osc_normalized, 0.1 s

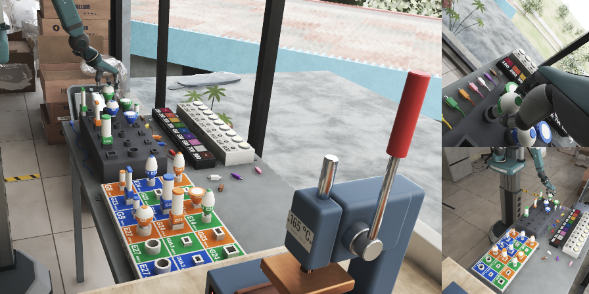R -34 556 180, 0 0 -100, -14 99 0, 27, tips 15 17 124, 15 74 125, 6 44 67. Base. Camera 1721 208 787, -81 41 -42, 41 91 10

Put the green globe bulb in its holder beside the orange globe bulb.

[0.025, -0.014, 0.125, -0.009, -0.010, -0.015, 0.75, 0.000, 0.000, 0.000, 0.000, 0.000, 0.000, 0.000, 0.000, -0.012, 0.000, 0.000, 0.000]
